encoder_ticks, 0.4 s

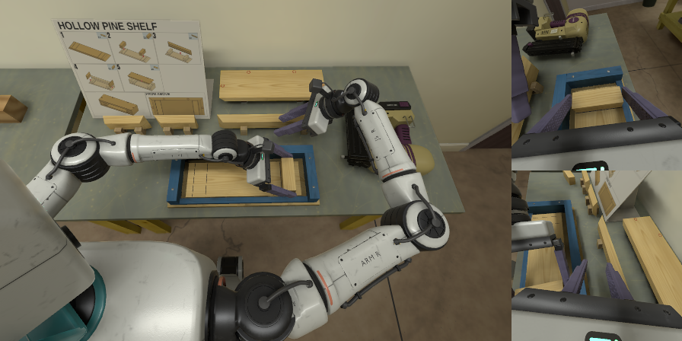R joints 74 69 -70 83 -61 73 -62, 527 -326 120, 22 61 -76, 94 -34 0, 45. L joints 82 -18 -98 66 -88 38 -9, 384 -347 61, 0 -70 -71, -100 0 0, 120. Torso joints 304. Base. Camera 99 -227 738, 41 -2 -91, -3 -100 1
2889,2838,1250,2987,1350,2883,1341,45,2986,1847,936,2801,1044,2476,1947,120,304,0,0,2048

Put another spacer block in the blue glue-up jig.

2879,2836,1252,2985,1349,2878,1336,45,2979,1846,933,2797,1041,2474,1943,120,345,0,0,2048
